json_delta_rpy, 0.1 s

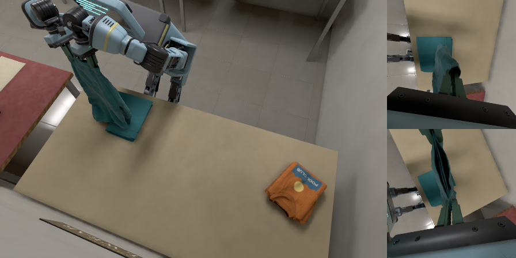R 428 -82 447, 21 35 -91, 98 -4 21, 5. L 429 61 464, 22 11 -97, 98 -4 22, 6. Base. Camera 801 807 1239, -38 -25 -89, -51 86 -3

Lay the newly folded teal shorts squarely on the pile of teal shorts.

{"right": {"position": {"x": -7.0, "y": 1.4, "z": -7.9}, "rotation": {"roll": -0.2, "pitch": 2.1, "yaw": 0.6}, "grip": 0.00}, "left": {"position": {"x": -7.7, "y": 2.4, "z": -8.3}, "rotation": {"roll": -0.1, "pitch": 2.0, "yaw": 0.5}, "grip": 0.04}}
